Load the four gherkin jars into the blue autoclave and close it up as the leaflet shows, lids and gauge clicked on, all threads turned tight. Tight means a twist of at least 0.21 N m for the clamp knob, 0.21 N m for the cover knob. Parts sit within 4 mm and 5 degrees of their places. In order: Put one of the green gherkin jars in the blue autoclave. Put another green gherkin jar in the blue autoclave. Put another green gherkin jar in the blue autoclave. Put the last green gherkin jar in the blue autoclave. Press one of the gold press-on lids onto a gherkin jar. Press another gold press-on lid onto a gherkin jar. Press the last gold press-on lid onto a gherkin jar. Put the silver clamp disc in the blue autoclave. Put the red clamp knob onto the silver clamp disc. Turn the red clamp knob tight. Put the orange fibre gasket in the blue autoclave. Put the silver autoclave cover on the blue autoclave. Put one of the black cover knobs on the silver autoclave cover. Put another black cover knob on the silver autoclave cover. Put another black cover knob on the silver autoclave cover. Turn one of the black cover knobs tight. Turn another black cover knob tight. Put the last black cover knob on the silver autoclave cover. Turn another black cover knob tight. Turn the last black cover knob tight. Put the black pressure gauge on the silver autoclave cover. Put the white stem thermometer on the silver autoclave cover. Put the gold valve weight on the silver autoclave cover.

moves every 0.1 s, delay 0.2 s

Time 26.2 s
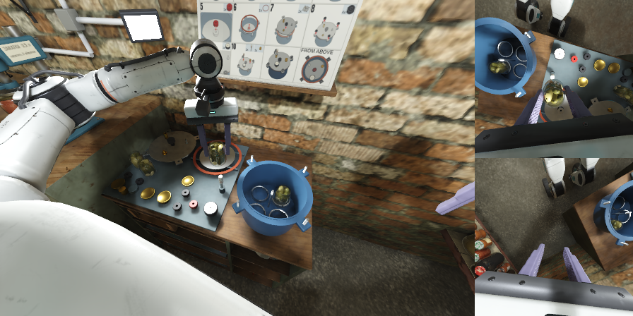C546 R603570279500600500443500582050e628518210 L490587341499600500401499485056e421534325 E525546

L554506487501489500500
L551514487501490499500
L539527490500492499500
L522542495500495499500e518517499
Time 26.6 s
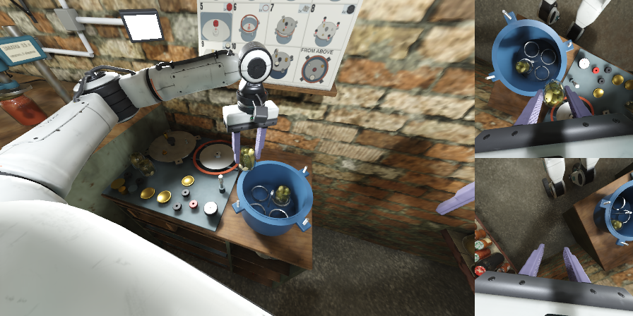C546 R603570279500600500443500582050e628518210 L513589335499600500405499469056e443535329 E525546

L509551498e504522498
L502551500e498525497
L500542500e499520497
L499529500e499513498
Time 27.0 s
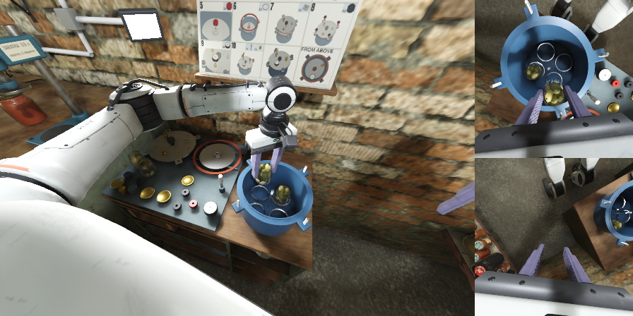C546 R603569279500600500443500582050e628518210 L522607333500600500407500463056e448544328 E525546

L499516500e499507499
L499508500
L500503500
hold
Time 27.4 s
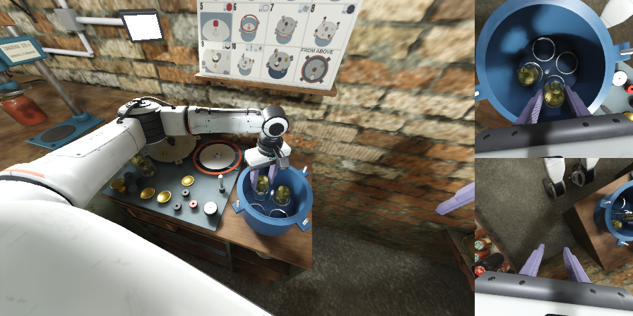C546 R603570279500600500443500582050e628518210 L522619333500600500407500463056e447548327 E525546

hold
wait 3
L500500499
L499501499
L499503499
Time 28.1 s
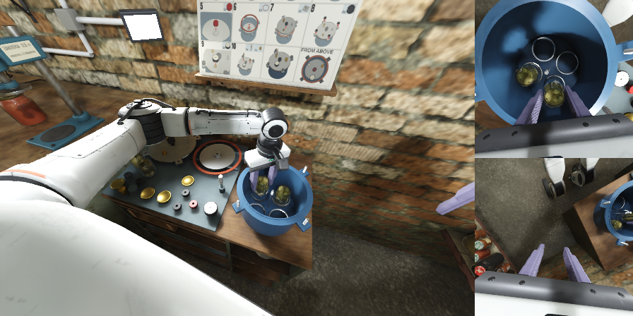C546 R603570279500600500443500582050e628518210 L522620333500600500407500463056e448548327 E525546

L499504499
L499505500
L500505500
L500504500
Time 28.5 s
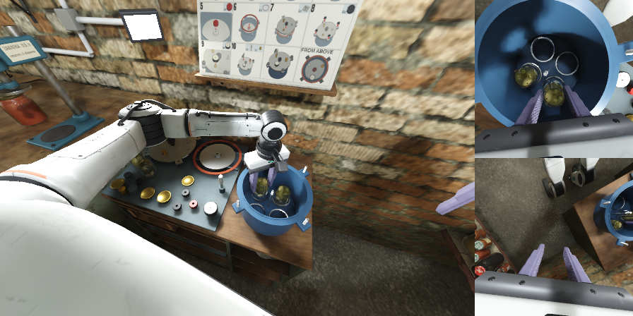C546 R603570279500600500443500582050e628518210 L522621333500600500407500463056e447549327 E525546

L500504499
L500505500
L500505500
L500505500
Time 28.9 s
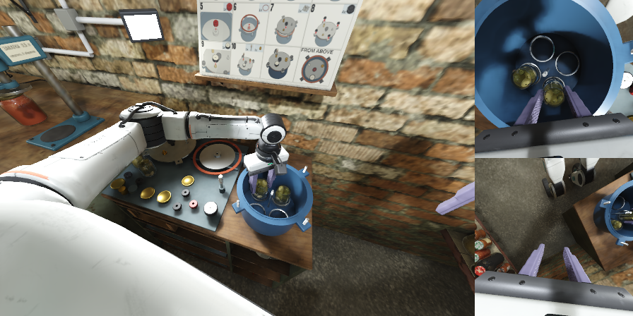C546 R603570279500600500443500582050e628518210 L522624333500600500407500463056e447551327 E525546

L500505500
hold
hold
L500500500500500500511
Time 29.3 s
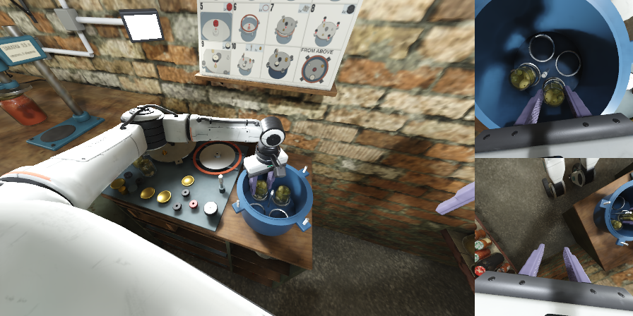C546 R603570279500600500443500582050e628518210 L522626333500600500407500463056e447552326 E525546

L500501500
hold
hold
hold
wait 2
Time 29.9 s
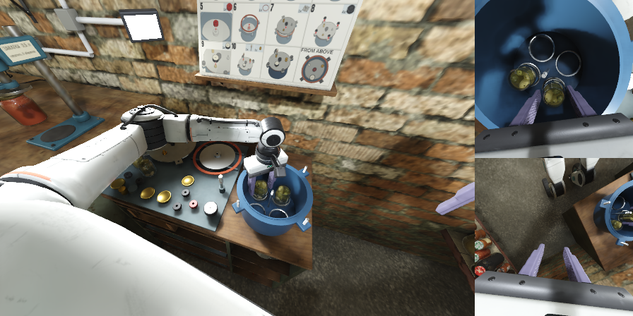C546 R603570279500600500443500582050e628518210 L522626333500600500407500463067e447552326 E525546

L500490500
L500475500
L499458500
L496445500499500500513e496472505
L486441504
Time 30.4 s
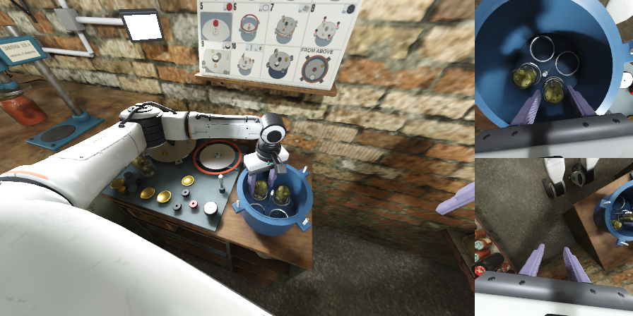C546 R603570279500600500443500582050e628518210 L522619333500600500407500463067e447547327 E525546

L470446507500499500500
L454463511
L443483514499498501500
L437498515499498501500
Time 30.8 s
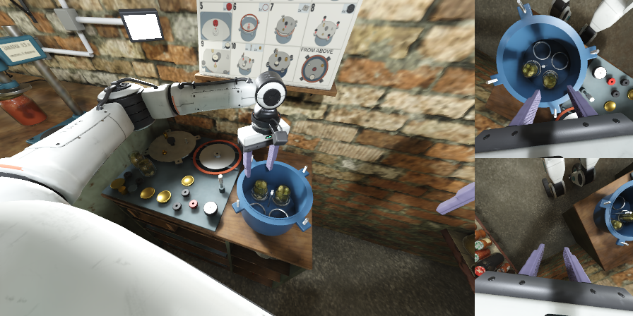C546 R603569279500600500443500582050e628518210 L513595335501600501407501463080e435537328 E525546

L435505515500498501500e441499483
L435507515500498500500e443498478
L435508515499498500500
L435509516499498501500
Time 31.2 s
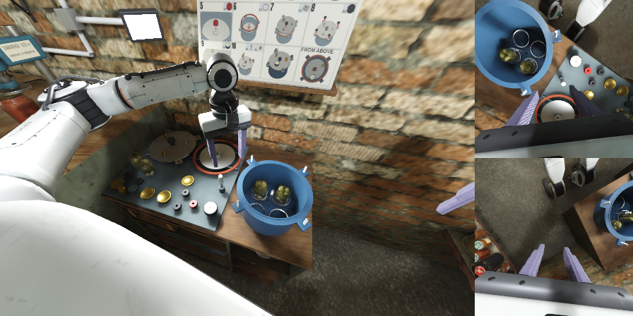C546 R603570279500600500443500582050e628518210 L486594341501600501408501460080e410537321 E525546

L435508516500498501500
L435507516500497501500
L435507516
L436507515500498501500
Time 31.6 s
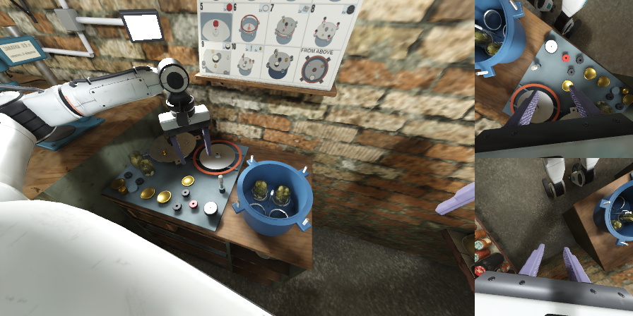C546 R603570279500600500443500582050e628518210 L457598348501600500410501457080e391537308 E525546

L436507515501498501500
L435507516501498501500
L435508516500498501500
L442514514500498500500
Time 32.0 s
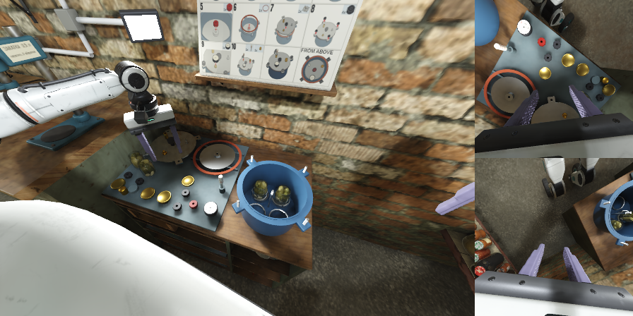C546 R603570279500600500443500582050e628518210 L433600354501600500411500455080e382536298 E525546

L451524512501498500500
L466527508
L484524504
L496517501500500501500
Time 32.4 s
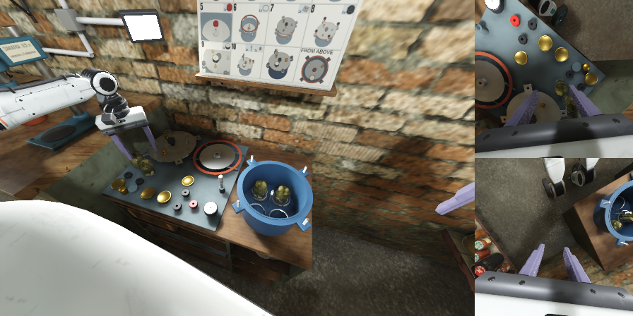C546 R603570279500600500443500582050e628518210 L407607360501600500412501452080e377535291 E525546

L500510500
hold
L501501500
hold
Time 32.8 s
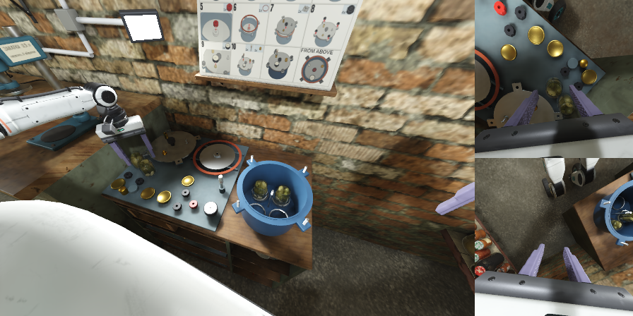C546 R603570279500600500443500582050e628518210 L403615361500600500412500452080e377535291 E525546

hold
L500502500
L500512501
L500523501500499500500
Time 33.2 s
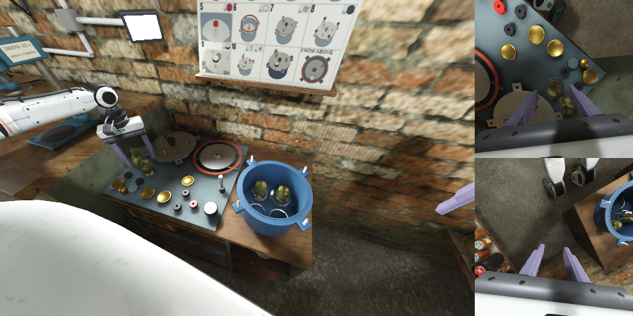C546 R603570279500600500443500582050e628518210 L403615361500600500412500452080e377535291 E525546

L500525500
L500521500
L500513500
L500507500
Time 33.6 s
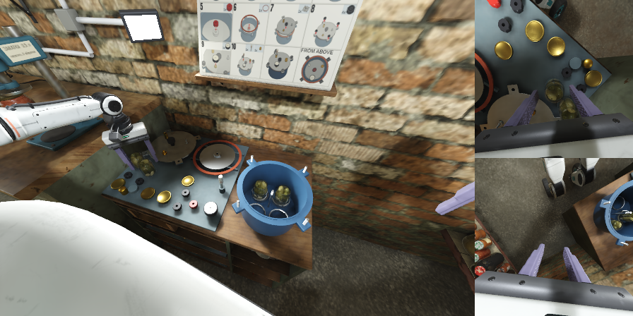C546 R603570279500600500443500582050e628518210 L403623361500600500413500451080e378537293 E525546

hold
hold
hold
L500500500
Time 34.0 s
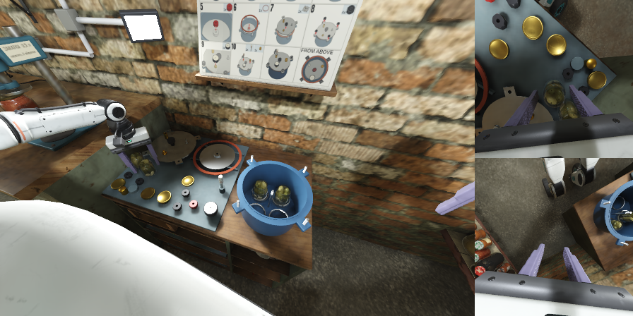C546 R603570279500600500443500582050e628518210 L403627361500600500413500451080e379538293 E525546

hold
hold
L500500500500500500464
hold
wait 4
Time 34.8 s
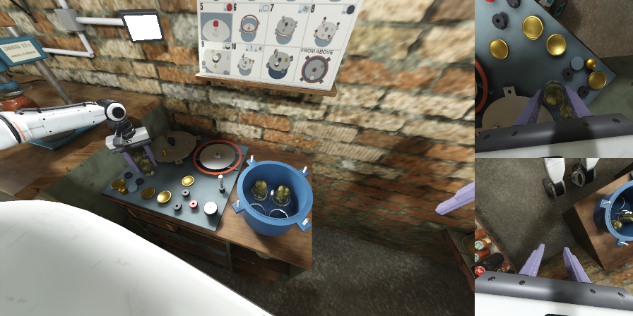C546 R603570279500600500443500582050e628518210 L403627361500600500413500451057e379538293 E525546

L501492500
L502477499
L506461498501502500500
L513449494500505500500
L524448490500509500500
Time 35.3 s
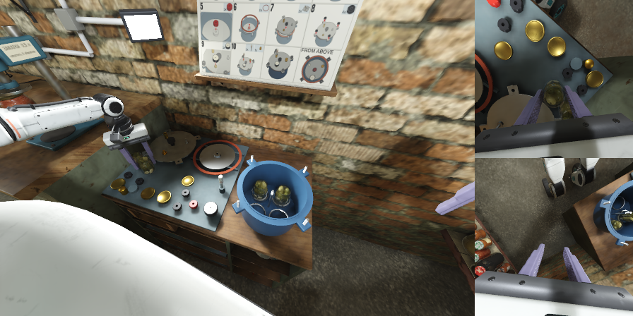C546 R603570279500600500443500582050e628518210 L405618361500600501412501452057e377536291 E525546

L535455485500513500500
L544465481499516500500
L551475479499518500500
L554481478500520500500e509500516
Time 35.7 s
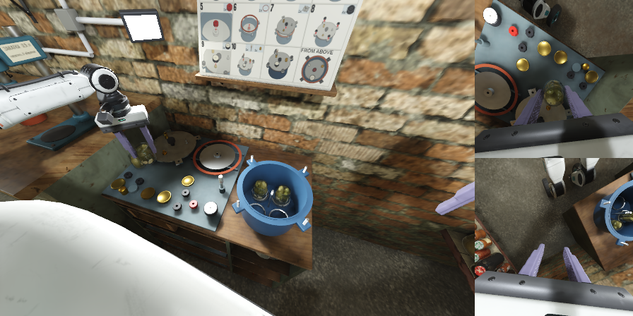C546 R603570279500600500443500582050e628518210 L418598355500600501405500469057e377534291 E525546

L555484478500520499500e512499519
L555486477499520499500e516499523
L555488476499520500500e521501527
L555489477500520500500e525501528
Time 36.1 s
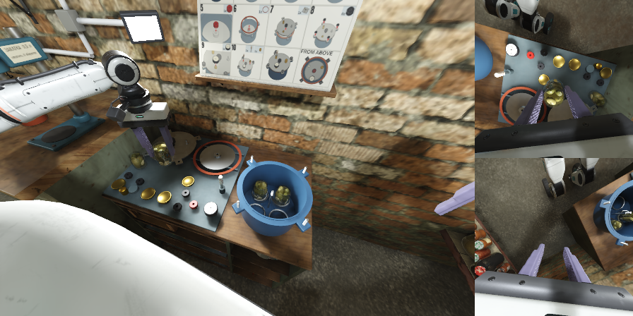C546 R603570279500600500443500582050e628518210 L439592346500600501400500494057e381535297 E525546

L555491476499520499500e529500529
L555493476499520499500e535500530
L556496477500520500500e538500530
L556497477500520499500
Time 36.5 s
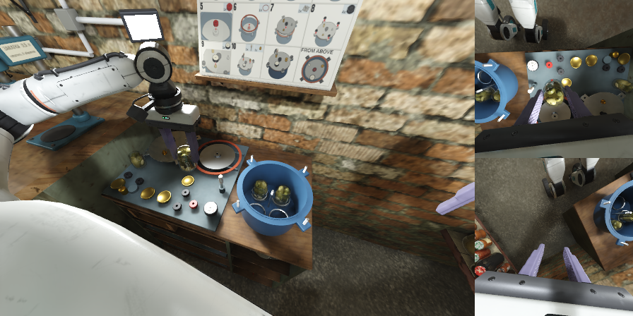C546 R603570279500600500443500582050e628518210 L466587335499600500404499528057e396534312 E525546

L556499476500520499500
L556502476500521500500
L556503477500521500500
L555505477499520499500e555500514
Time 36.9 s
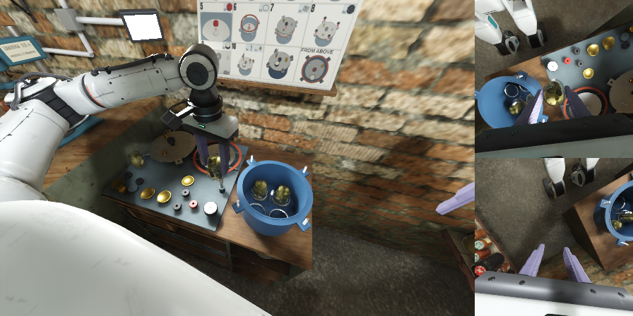C546 R603570279500600500443500582050e628518210 L487587326500600501415499553057e411534321 E525546

L554508477500519499500e553500510
L545519481500516499500
L530536487500511499500
L515549494500506499500
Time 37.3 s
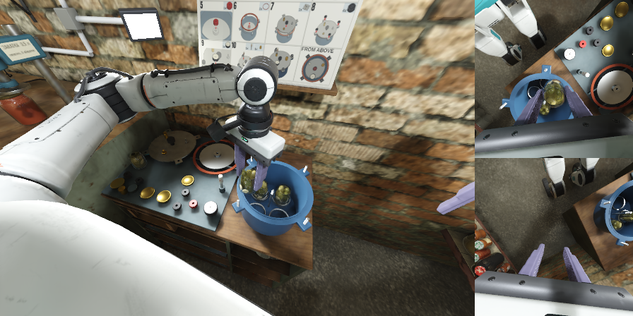C546 R603568279500600500443500582050e628517210 L512590315499600501436499577057e440534329 E525546

L504555498
L500548500
L499534501
L499519501
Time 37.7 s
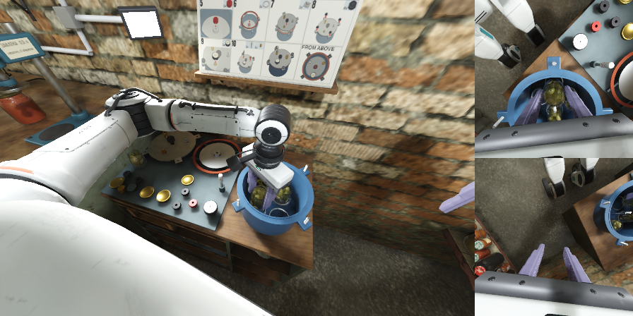C546 R603568279500600500443500582050e628517210 L517612313500600500441499581057e443546328 E525546

L499509500
L500504500
hold
hold
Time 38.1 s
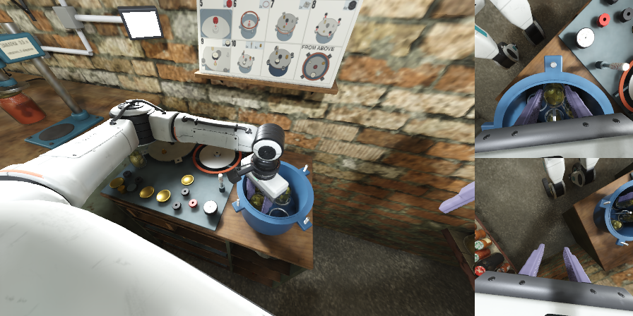C546 R603568279500600500443500582050e628517210 L517618313500600501441500580057e443549327 E525546

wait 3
L500501500
L500503500
L500505500499500500500
L500505500
L500505500
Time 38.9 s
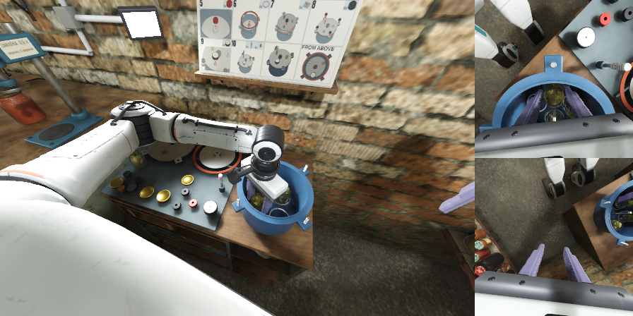C546 R603568279500600500443500582050e628517210 L517619313500600500441500580057e443549327 E525546

L500505500
L500505500
L500505500
L500505500
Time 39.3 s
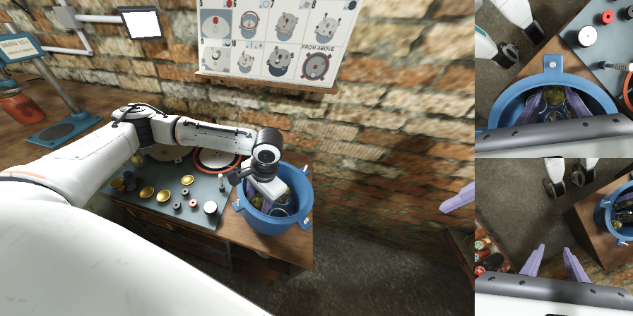C546 R603568279500600500443500582050e628517210 L517622313500600500441500580057e443551327 E525546

L501504500
L500502500
hold
hold
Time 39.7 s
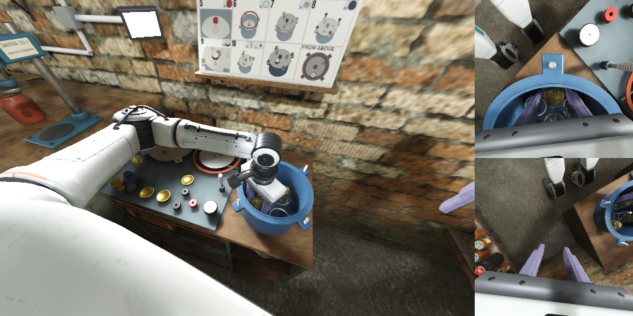C546 R603568279500600500443500582050e628517210 L517624313500600500441500580057e443552326 E525546

hold
L500500499500500500510
hold
L500500500
hold
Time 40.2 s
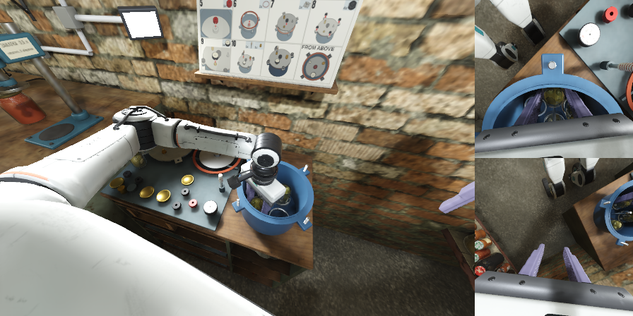C546 R603568279500600500443500582050e628517210 L517624313500600500441500580057e443552326 E525546

L500498500
L500486500
L500471500
L499454501500499500500
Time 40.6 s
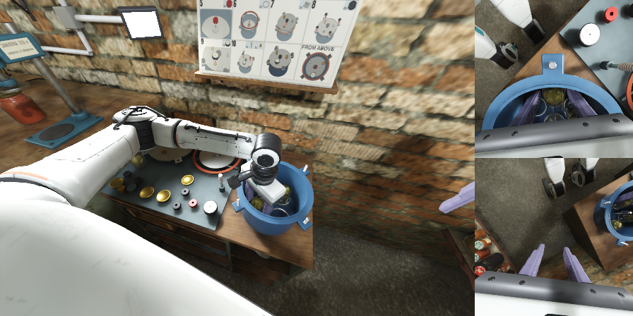C546 R603568279500600500443500582050e628517210 L517624313500600500441500580067e443552326 E525546

L496444502500498500513
L485444507500493500500e487471503
L471451513500486500500e472472501
Re500501500 L457467519499479500500
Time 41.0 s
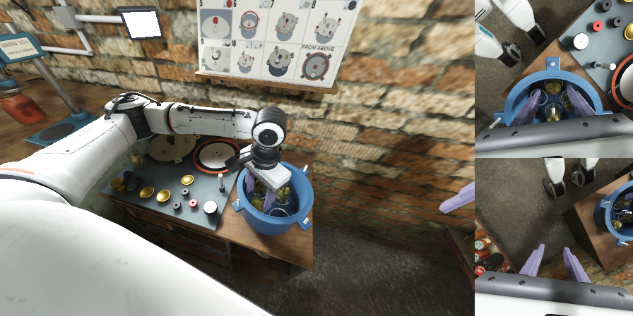C546 R603568279500600500443500582050e628517210 L516605314501600500439500580067e442544328 E525546

L448484523499474501500
L444496527500472501500
L442505527500471501500
L442507527499471501500
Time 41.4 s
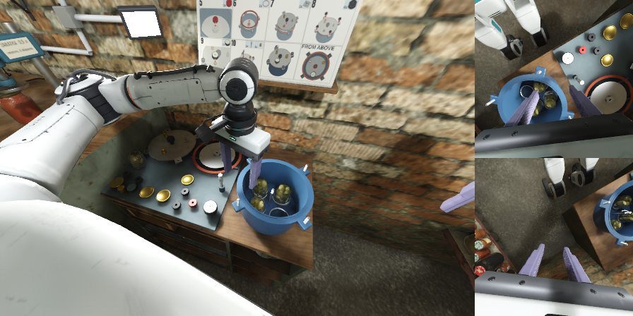C546 R603568279500600500443500582050e628517210 L496590323501600500416501554080e418535324 E525546

L442507526499471501500
L442506526500472501500
L442506527501472501500
L443506527501471500500
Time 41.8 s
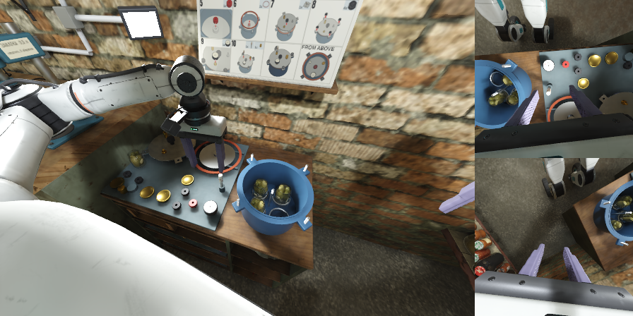C546 R603568279500600500443500582050e628517210 L474592333501600499402501518080e401536316 E525546

L443506527500471500500
L442506527500472501500
L443506527500472501500
L443506526500471501500
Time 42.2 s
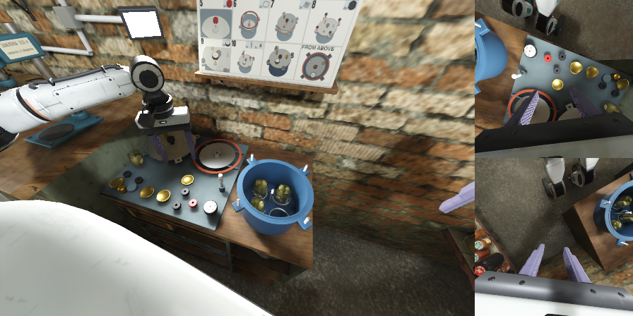C546 R603568279500600500443500582050e628517210 L445595346501600500405501470080e384535301 E525546

L442506526500471501500
L442506527501472501500
L443506527501472501500
L443507527500471501500
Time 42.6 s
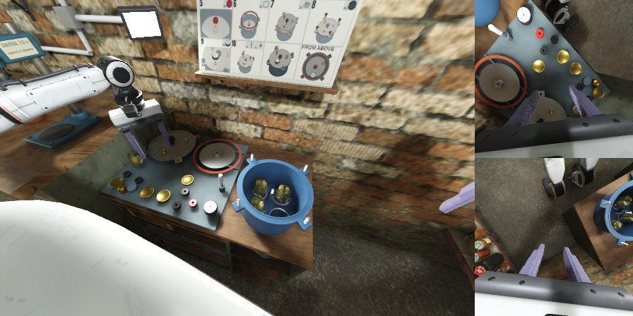C546 R603568279500600500443500582050e628517210 L420598358501600499426500432080e379535295 E525546

L445509526500472500500
L454518522501477501500
L465526517501483501500
L481526510501491501500
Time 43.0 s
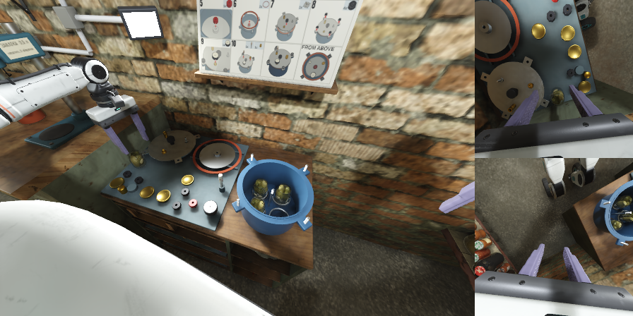C546 R603568279500600500443500582050e628517210 L399601368501600499457499410080e380535295 E525546

L493521504501497501500e501500504
L499513501
L501506501
L501503500500500500500
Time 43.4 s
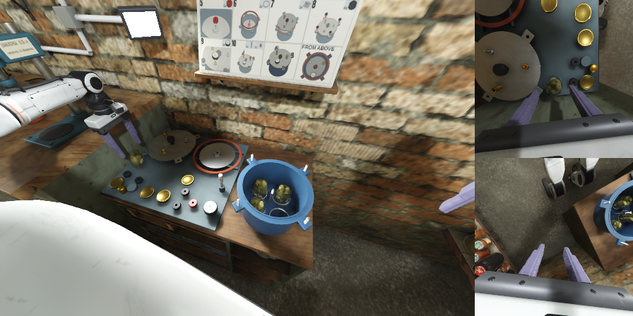C546 R603568279500600500443500582050e628517210 L388612372500600500472500404080e382537298 E525546

hold
hold
Re501496499 L502511498e500496500
L504522497
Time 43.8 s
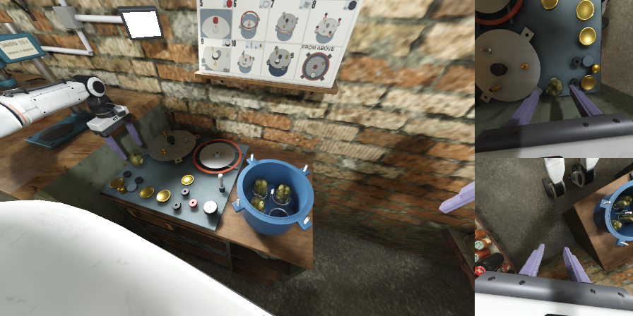C546 R603568279500600500443500582050e628517210 L388613372500600500473500404080e382537298 E525546

R500500500 L503526498
L501523500
L499514500
L499507500
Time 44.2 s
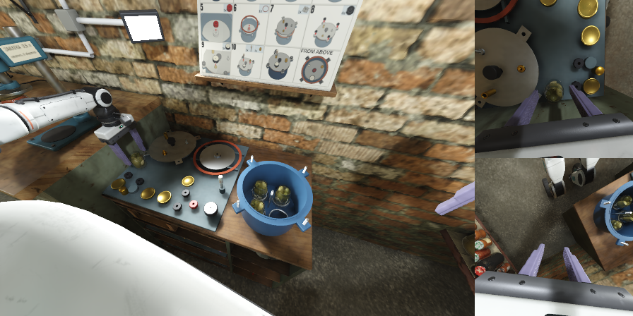C546 R603570279500600500443500582050e628518210 L390624372500600500472500404080e383539299 E525546

L500503500
hold
hold
hold
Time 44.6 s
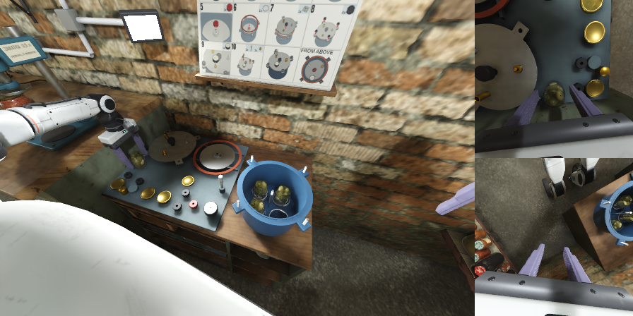C546 R603570279500600500443500582050e628518210 L389627372500600500472500404080e383540299 E525546

hold
hold
L498500501
L497500502500500500464
L498500501
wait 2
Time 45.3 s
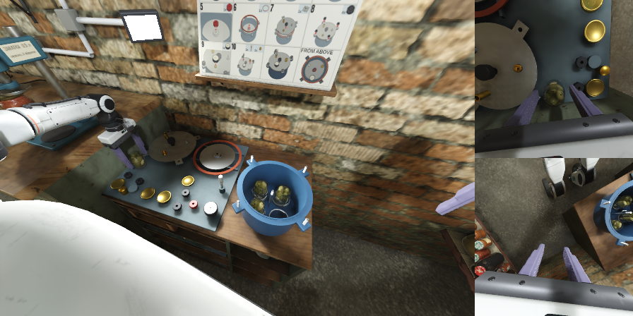C546 R603570279500600500443500582050e628518210 L389627372500600500472500404076e383540300 E525546

hold
hold
L500497500
L501485500
L503470499
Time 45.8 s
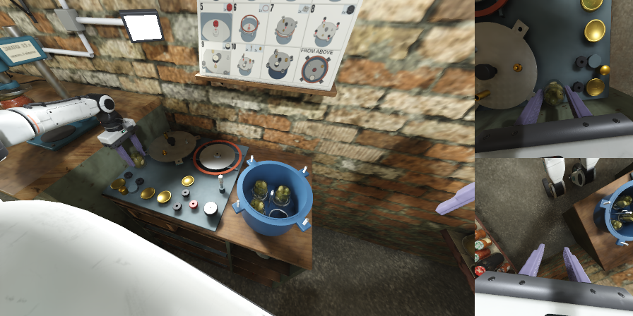C546 R603570279500600500443500582050e628518210 L389627372500600500472500404057e383540299 E525546

L509456496500502500500
L518449492500503500500
L529453487500505500500
L539462483500507500500
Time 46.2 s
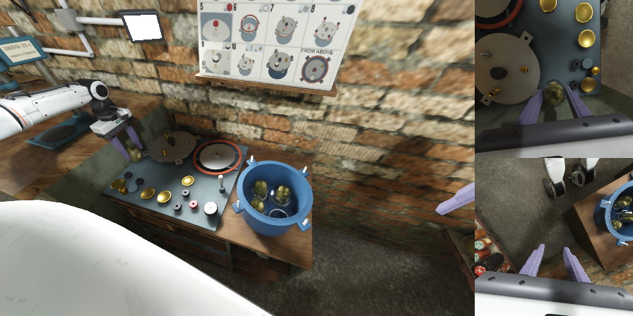C546 R603570279500600500443500582050e628518210 L393609370500600500470500405057e380536296 E525546

L546473480500508500500
L551482478499509499500
L553486477499510499500
L554488477499510499500
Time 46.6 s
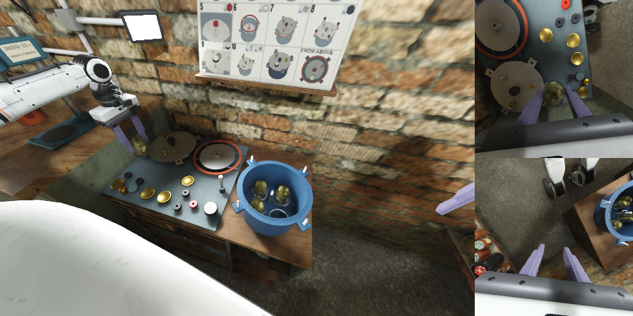C546 R603570279500600500443500582050e628518210 L411597362499600501459500409057e379534294 E525546

L555488477499509500500
Re500500499 L554489476499509500500e511499515
L554489477500510499500
L554489477500510499500
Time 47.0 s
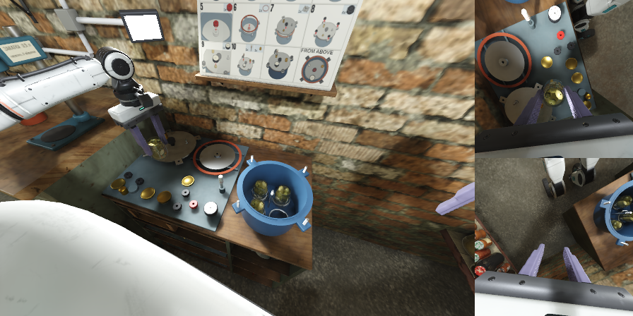C546 R603570279500600500443500582050e628518210 L434592352499600500447500415057e382534299 E525546

L554491476499510499500
L554493477499509499500
L554494476500509500500e530498527
L554495476500510500500
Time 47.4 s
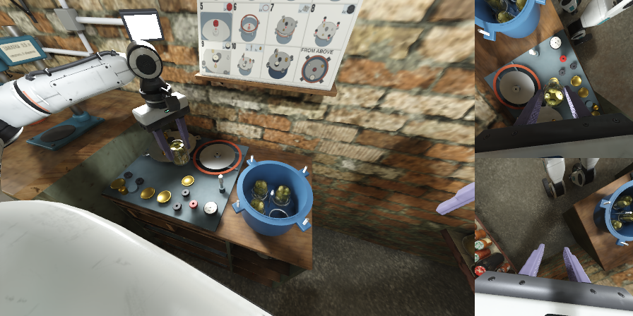C546 R603570279500600500443500582050e628518210 L455588343500600500436500423057e389535306 E525546

L554497477500510499500
L553499477499509499500
L553500476499509500500
L554501476500510500500
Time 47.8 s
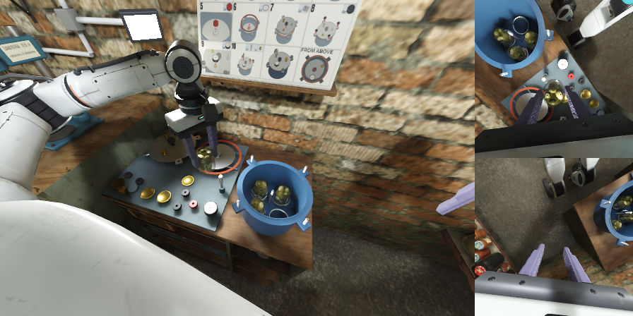C546 R603569279500600500443500582050e628518210 L478586333500600501426500433057e404534318 E525546

L554502477500510499500e550497516
L554502477500510499500
L553501477500509499500
L553503477500509499500
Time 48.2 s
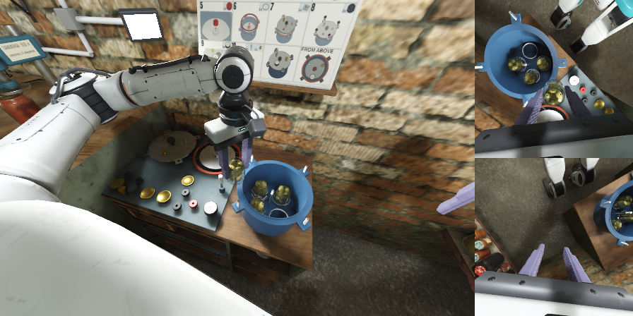C546 R603569279500600500443500582050e628517210 L502587323499600500417499445057e426534327 E525546

L552510478500509499500
L549519478500509499500
L540532482500508499500
L530543488500506499500
